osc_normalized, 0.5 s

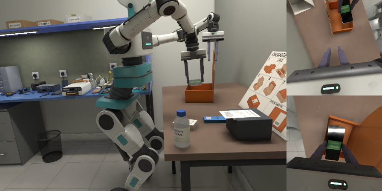R 411 -24 106, 6 0 -100, 99 11 6, 66. L 505 199 203, -2 -27 -96, -100 -1 2, 30. Base. Camera 492 -1135 303, -32 92 -23, 95 31 -8

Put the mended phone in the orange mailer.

[0.003, 0.076, -0.022, 0.001, -0.004, -0.119, 0.07, 0.000, 0.000, 0.000, 0.000, 0.000, 0.000, 0.53, 0.000, 0.000, 0.000]
